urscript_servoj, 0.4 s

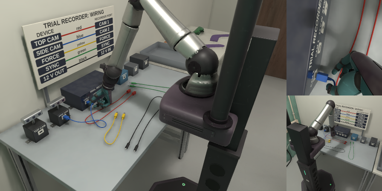R joints 10 58 11 104 -132 0 -117, 573 52 842, 51 63 -59, -12 -62 -77, 13, tips 15 27 124, 15 67 125, 6 44 74, -10 40 66, -22 39 59. Torso joints 774. Base. Camera -123 731 1502, 42 -73 -54, -85 -52 3
servoj([0.1676, 1.0086, 0.1966, 1.8168, -2.2980, 0.0080, -2.0363])
rq_move(221)
set_thumb([0.015, 0.027, 0.124])
set_index([0.015, 0.067, 0.125])
set_middle([0.006, 0.044, 0.074])
set_ring([-0.010, 0.040, 0.066])
set_little([-0.022, 0.039, 0.059])
set_torso([0.774])
set_base([0.000, 0.000, 0.0000])

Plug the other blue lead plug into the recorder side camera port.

servoj([-0.4336, 1.0203, -0.3151, 1.8345, -2.1168, 0.0398, -1.9547])
rq_move(222)
set_index([0.015, 0.066, 0.126])
set_middle([0.006, 0.043, 0.074])
set_little([-0.021, 0.039, 0.059])
